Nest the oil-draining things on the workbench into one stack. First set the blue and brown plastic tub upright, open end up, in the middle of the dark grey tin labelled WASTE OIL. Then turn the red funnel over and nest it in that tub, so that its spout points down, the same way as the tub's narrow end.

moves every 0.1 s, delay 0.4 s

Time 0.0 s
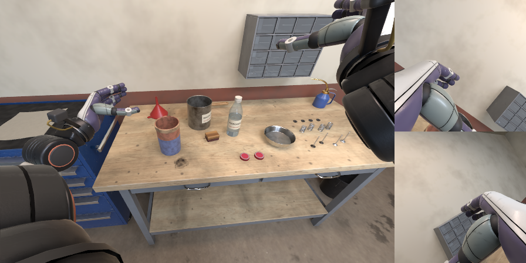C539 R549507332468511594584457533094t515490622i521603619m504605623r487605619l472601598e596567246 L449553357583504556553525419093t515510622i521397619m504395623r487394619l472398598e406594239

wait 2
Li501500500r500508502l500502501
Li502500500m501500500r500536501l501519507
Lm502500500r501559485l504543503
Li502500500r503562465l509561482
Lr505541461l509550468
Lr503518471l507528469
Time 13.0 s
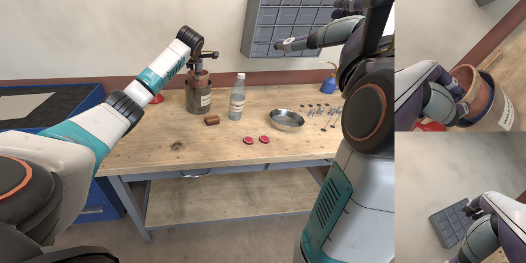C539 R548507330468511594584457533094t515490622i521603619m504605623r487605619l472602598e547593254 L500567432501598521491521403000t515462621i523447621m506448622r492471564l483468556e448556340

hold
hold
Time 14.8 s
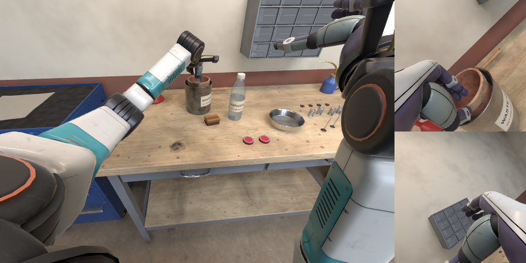C539 R548507330468511594584457533094t515490622i521603619m504605623r487605619l472602598e547593254 L500568431502598522494522403019t515471622i523438623m506437623r492470572l482469564e448558339

L487500502505489487500r499499503l500499502
L489501503506489487500l500499502
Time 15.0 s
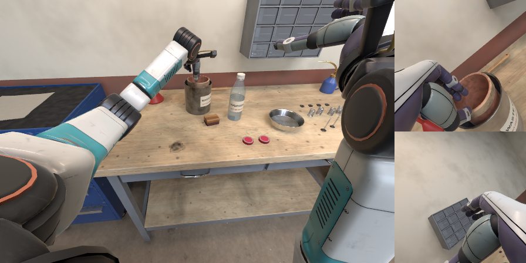C539 R547507330468511594584457533094t515490622i521603619m504605623r487605619l472602598e547593254 L498564432508596525502525403017t515470622i524438623m506438623r492470573l482469565e446559338

L487500503506489488500
L484500502506489488500l500500502
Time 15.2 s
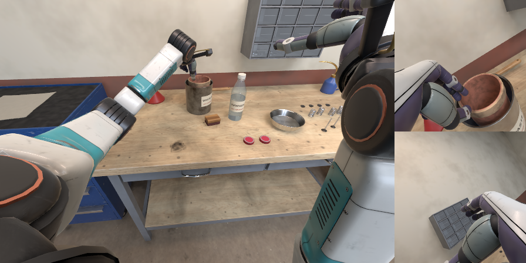C539 R547507330468511594584456533094t515490622i521603619m504605623r487605619l472602598e547593255 L494563433516594531513529405015t515468622i524438623m506438623r492469575l482468567e443561337

R500499499 L482501502506489487500e489509492
R500500501 L479504503505488487500e488509491
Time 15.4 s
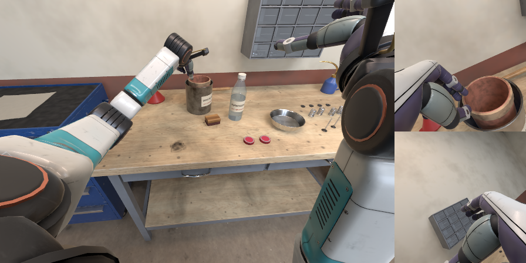C539 R548507330469511594584457533094t515490622i521603619m504605623r487605619l472602598e546593254 L492564433522591536524531408015t515468622i524438623m506438623r491469577l482468568e440563335

L477504504505488487500l500500501
R499499499 L476505504506489488500
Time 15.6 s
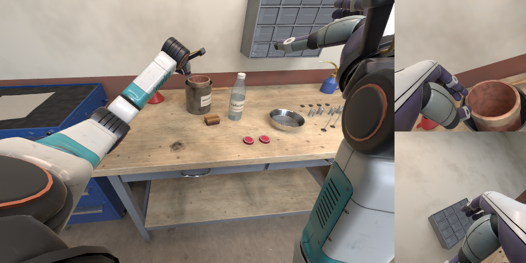C539 R548507330469511594584457533094t515490622i521603619m504605623r487605619l472602598e547593255 L489563434527586542535532412015t515468622i524438623m506438623r491468578l482467568e438566334

L475506505506489488500
L472508506506488487500
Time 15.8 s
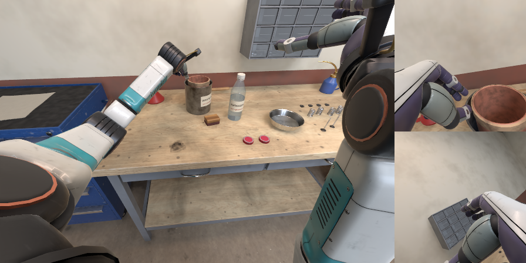C539 R548507330468511594584457533094t515490622i521603619m504605623r487605619l472602598e547593254 L485564435532581549545532417015t515468622i524438623m506438623r491468578l482468569e435568332

L469509507506488487500
L465510508506489488500
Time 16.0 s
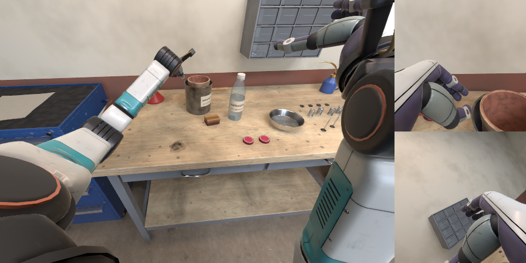C539 R548507330468511594584457533094t515490622i521603619m504605623r487605619l472602598e547593254 L480565437535576555556530423015t515468622i524438623m506438623r491468578l482468570e433570330

L462511508506489488500e494510490
L459513509506488487500e495510491
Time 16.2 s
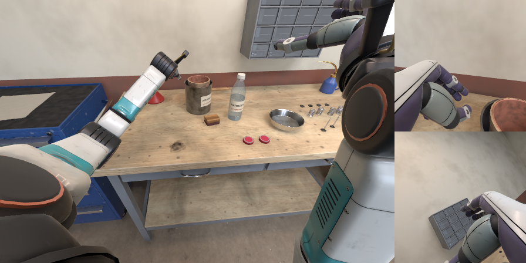C539 R548507330468511594584457533094t515490622i521603619m504605623r487605619l472602598e547593255 L474566438537570561565528429015t515468622i524438623m506438623r491468578l482468570e432573328

L457515510505488488500
R500500500 L458515510505490489500
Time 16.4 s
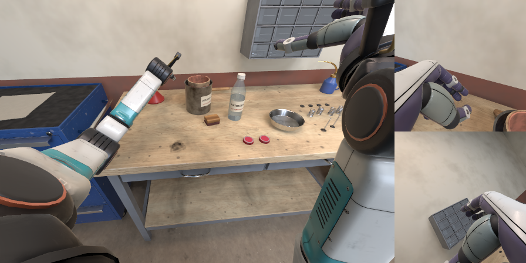C539 R548507330468511594584457533094t515490622i521603619m504605623r487605619l472602598e547593254 L467568440538563568573524436015t515468622i524438623m506438623r491468578l482468570e431576325

L460513510505490489500
L463513508504491490500
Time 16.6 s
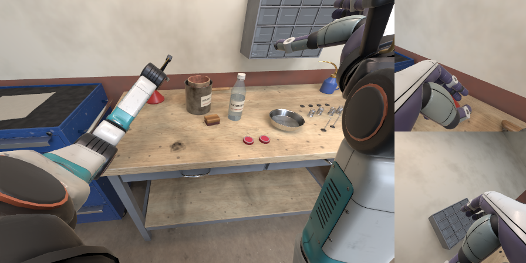C539 R548507330468511594584457533094t515490622i521603619m504605623r487605619l472602598e547593255 L458570442538556573580519444015t515468622i524438623m506438623r491468578l482468570e430579323

L468511507504492492500
L474509506503493494500e501500500
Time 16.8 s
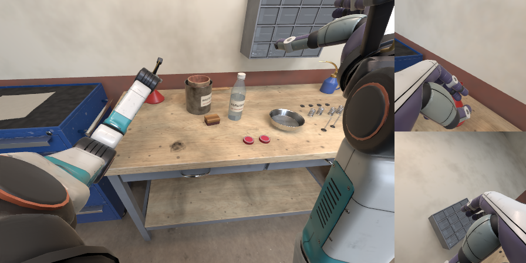C539 R548507330468511594584457533094t515490622i521603619m504605623r487605619l472602598e547592255 L448573445537550578586513451015t515468622i524438623m506438623r491468578l482468570e429580321

L480506505503495495500
L488503502502497497500
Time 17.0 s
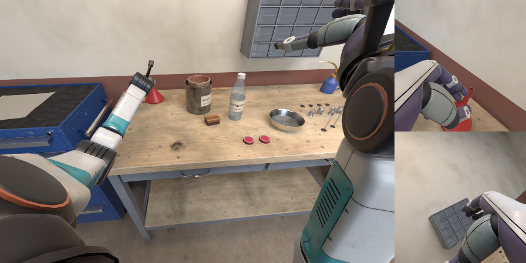C539 R548507330468511594584456533094t515490622i521603619m504605623r487605619l472602598e547592255 L440576447535544583590507458015t515468622i524438623m506438623r491468578l482468570e430582320

hold
hold
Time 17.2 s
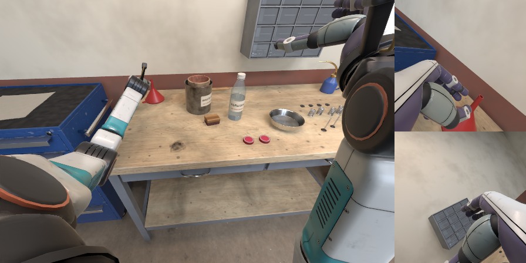C539 R548507330468511594584457533094t515490622i521603619m504605623r487605619l472602598e547592255 L433579449533540586593503463015t515468622i524438623m506438623r491468578l482468570e430583320

hold
L504503509t500501500i500498500m500499500
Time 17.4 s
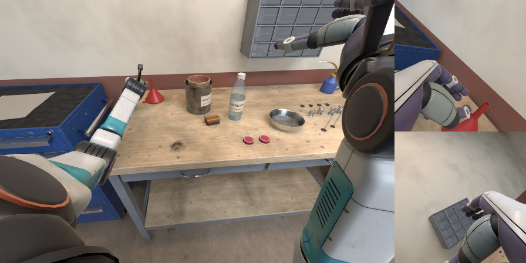C539 R548507330469511594584457533094t515490622i521603619m504605623r487605619l472602598e547592255 L429580450532537587594500466015t515468622i524438623m506438623r491468578l482468570e430582320

L507508519t500504500i500495500m500495500
L509512525t500507500i500492500m500492500
L510513526i500494500
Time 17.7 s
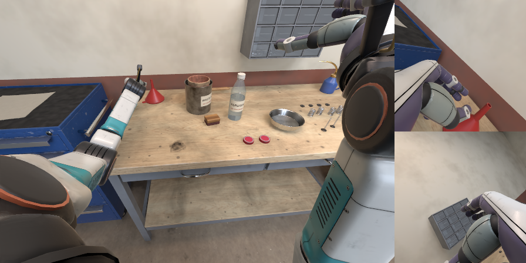C539 R548507330469511594584457533094t515490622i521603619m504605623r487605619l472602598e547592255 L429580450531537588594500467015t515468622i524438623m506438623r491468578l482468570e430583320

L509511523
L508509519
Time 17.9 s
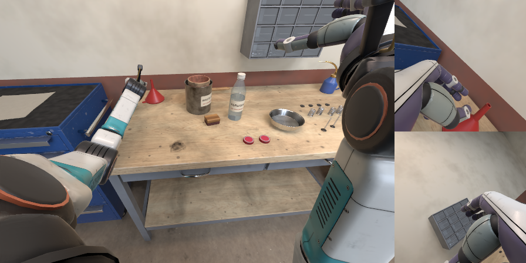C539 R548507330469511594584456533094t515490622i521603619m504605623r487605619l472602598e547592255 L429581451531537588594500467015t515468622i524438623m506437623r491468578l482468570e432582321

L506507515
L505505511
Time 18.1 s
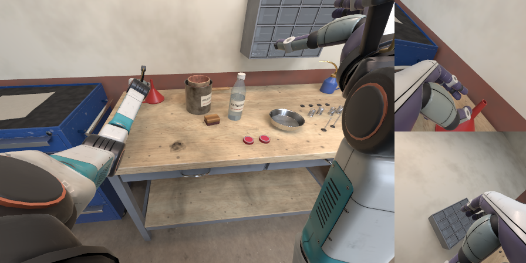C539 R548507330469511594584457533094t515490622i521603619m504605623r487605619l472602598e547592255 L431583457531537588594500467022t515471622i524434623m506433623r491468578l482468570e437579326

L503502505
L501500501
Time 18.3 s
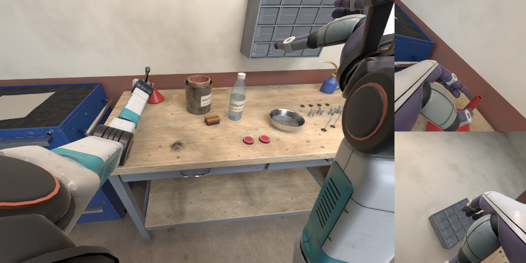C539 R548507330469511594584457533094t515490622i521603619m504605623r487605619l472602598e547592255 L433586462531537588594500466029t515474622i524431623m506430623r491468578l482468570e443574330

hold
hold
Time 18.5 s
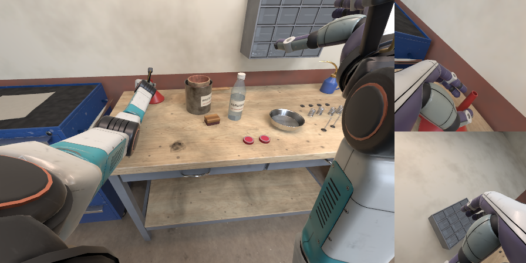C539 R548507330469511594584457533094t515490622i521603619m504605623r487605619l472602598e547592255 L435588466531537588594500466030t515474622i524431623m506430623r491468578l482468570e447569334

Lt500497500i500502500m500503500
Lt500493500i500505500m500506500
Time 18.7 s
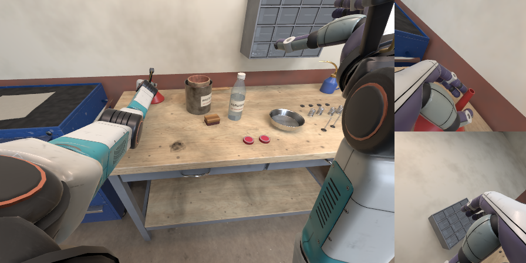C539 R548507330469511594584457533094t515490622i521603619m504605623r487605619l472602598e547592255 L435588467531537588594500466030t515475622i524430623m506430623r491468578l482468570e449566336

Li500505500
Lt500494500i500506500m500506500
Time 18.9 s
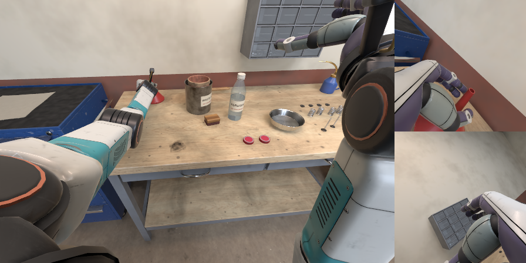C539 R548507330469511594584457533094t515490622i521603619m504605623r487605619l472602598e547592255 L435589467531537588594500467030t515475622i524430623m506430623r491468578l482468570e449566336

Lt500495500i500506500m500506500
Lt500495500i500505499m500506500
Lt500500499i500505499m500501499
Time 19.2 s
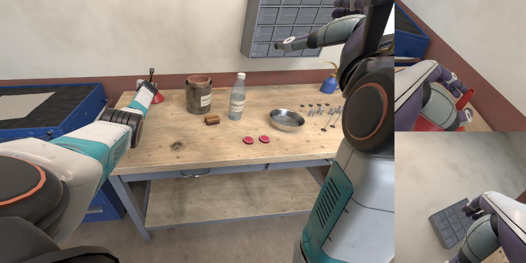C539 R548507330469511594584457533094t515490622i521603619m504605623r487605619l472602598e547592255 L435588467531537588594500467025t515472622i524432623m506432623r491468578l482468570e449566336

Lt501493497i499503499m500505498
Lt503479491i498509498m499511495r501501496l501501498
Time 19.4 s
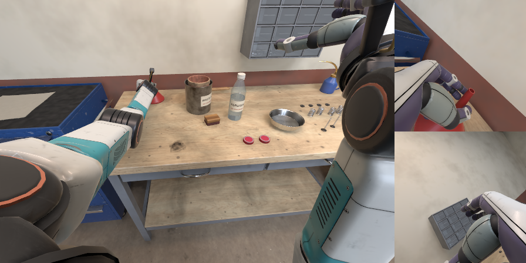C539 R548507330469511594584457533094t515490622i521603619m504605623r487605619l472602598e547592255 L435588467531537588594500467018t515468622i524436623m506436623r491468578l482468570e449566336

Lt505466483i497515495m499517492l502501496
L500498499t505464480i497517494m499519490r500501496
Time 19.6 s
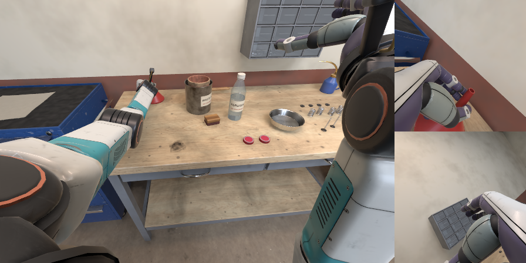C539 R548507330469511594584457533094t515490622i521603619m504605623r487605619l472602598e547592255 L435588467531537588594500467014t515467623i524439623m506438624r491468578l482468570e449566336

L500489498499501502500t505465481i497517494r500501496l502500496
L502480495497502504500r500501496l501501496
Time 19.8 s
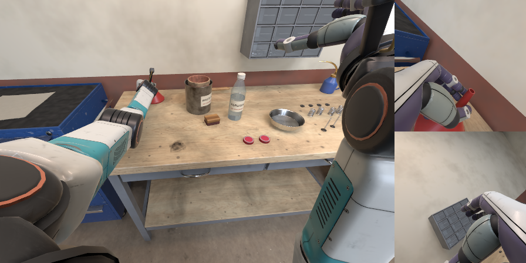C539 R548507330469511594584457533094t515490622i521603619m504605623r487605619l472602598e547592255 L435588467531537588594500467014t515468622i524440622m506438623r491468578l482468570e449566336

L504480489495503507500m494519491r500501496
L507485485492505511500t505465480i498515495r500501496l501501496
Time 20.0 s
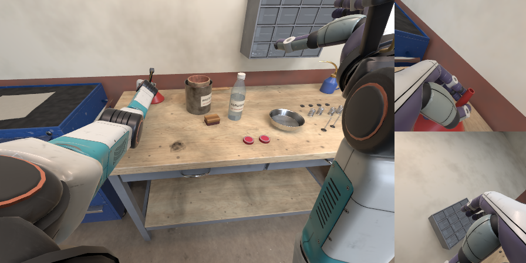C539 R548507330469511594584457533094t515490622i521603619m504605623r487605619l472602598e547592255 L435588467531537588594500467011t515466622i523441622m507439623r492469576l482468568e449566336

L508489483491506513500r500501496l501500496
L509491481491506514500e480506491
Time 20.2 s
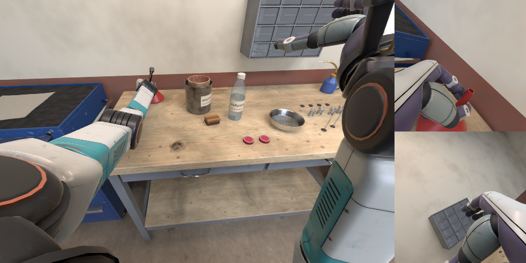C539 R548507330468511594584457533094t515490622i521603619m504605623r487605619l472602598e547592255 L435587467531538587594501466010t515465622i523442622m511440623r491469574l483469565e448567335

L510493480490506515500t506465480i497514495m494520489r500501496l500500498
L509493481490507515500
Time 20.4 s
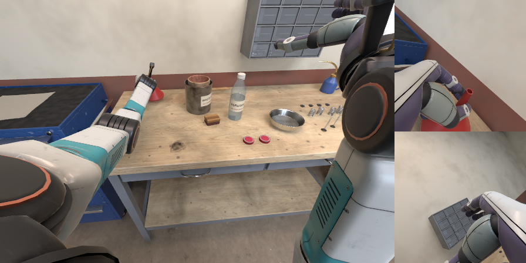C539 R548507330468511594584457533094t515490622i521603619m504605623r487605619l472602598e547592255 L436582465531543585593504464010t515466622i523442622m510440623r492470572l483469563e445570334

L509494481490507514500r500500496l500499498
L509494481490506514500
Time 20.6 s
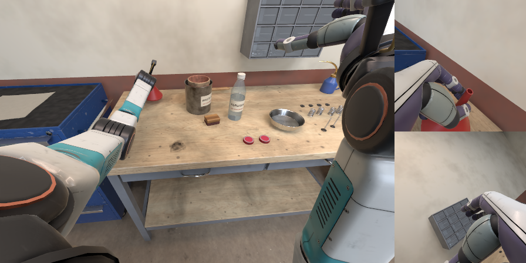C539 R548507330468511594584457533094t515490622i521603619m504605623r487605619l472602598e547592255 L438580461530551580591511460010t515465622i524442622m511439623r492471570l484470560e441572331

L509494482490506514500
R500499500 L510496482490506514500t506465480r500500497
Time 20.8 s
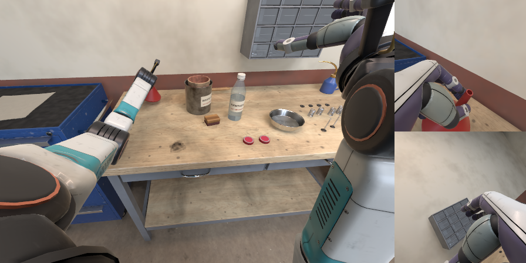C539 R548507330468511594584457533094t515490622i521603619m504605623r487605619l472602598e547593254 L440580457527560575587518455010t514465622i525443622m510439623r492471568l484470559e437573329

R500499500 L509498482490506515500
L509500483489506515500
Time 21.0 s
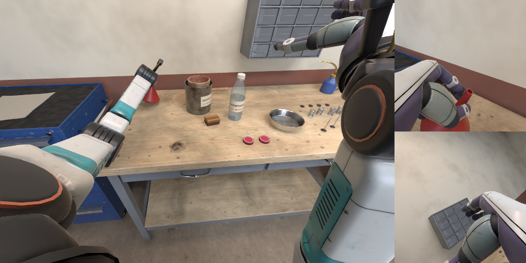C539 R548507330468511594584457533094t515490622i521603619m504605623r487605619l472602598e547593254 L442579452523569569582524449010t515465622i525442622m509439623r492471567l483470558e434574328

L509501483489506514500
L509503483490506514500
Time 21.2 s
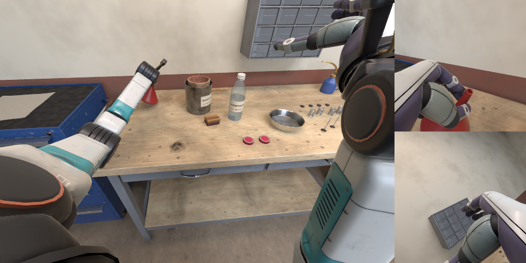C539 R548507330468511594584457533094t515490622i521603619m504605623r487605619l472602598e547593254 L444578448518576562577528443010t515465622i525442622m509439623r492471565l483469556e432573327

L509505483490506514500
L509505484490506514500e494494501
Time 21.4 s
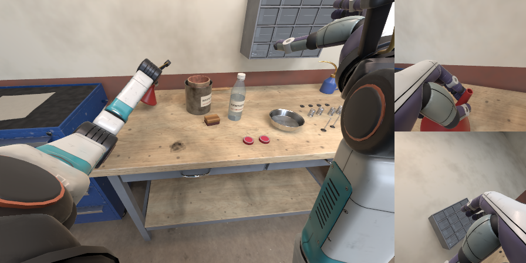C539 R548507330468511594584457533094t515490622i521603619m504605623r487605619l472602598e547593254 L446578443512582556571532437010t515465622i525442622m509439623r492471565l483469556e430572327

L509506484490507514500
L509508484490506515500
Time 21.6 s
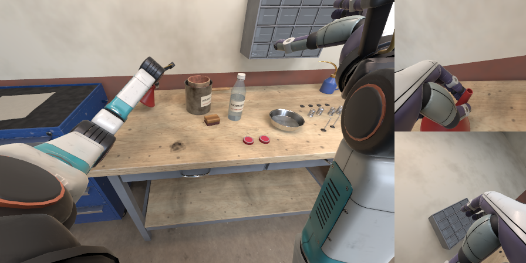C539 R548507330468511594584457533094t515490622i521603619m504605623r487605619l472602598e547593254 L448578440505587548564534432010t515465622i525442622m509439623r492471564l483469556e428571327

L509509484490506515500
L509510484489506514500
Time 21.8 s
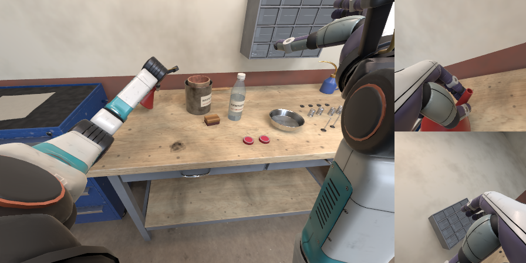C539 R548507330468511594584457533094t515490622i521603619m504605623r487605619l472602598e547593255 L449580436497591542557536426010t515465622i525442622m509439623r492471564l483469556e428571327

L509512484489506514500
L509513485490506514500t507465480m496521489
